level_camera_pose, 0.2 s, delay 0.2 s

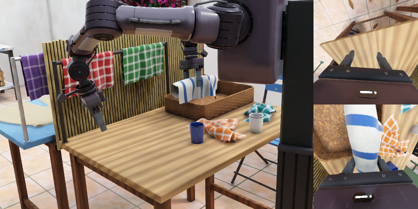R 149 417 1645, 1 97 -23, 67 -18 -72, 62. L -220 424 1177, 24 97 10, -39 0 92, 69. Camera 583, -2 29 96, 100 5 0
R537604661501597477567482428062 L445606544524597510461500592069

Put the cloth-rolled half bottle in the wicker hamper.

R548604674504597475566479428052
